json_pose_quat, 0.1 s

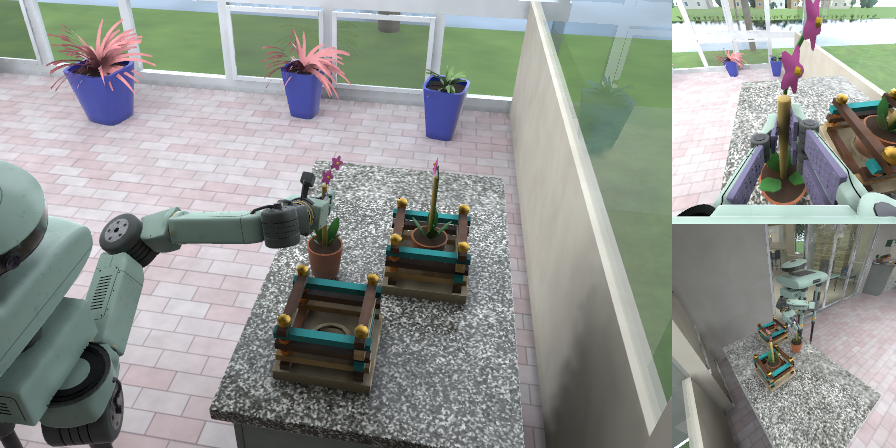R 559 528 224, 17 92 -35, 98 -19 0, 11. Base. Camera 761 -558 967, -13 80 -59, 99 16 0
{"arm": {"position": [0.559, 0.528, 0.224], "rotation": [0.365, -0.632, -0.523, -0.440], "gripper": 0.011}, "base": [0.000, 0.000, 0.000]}

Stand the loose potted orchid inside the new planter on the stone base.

{"arm": {"position": [0.565, 0.520, 0.258], "rotation": [0.354, -0.646, -0.501, -0.453], "gripper": 0.008}}
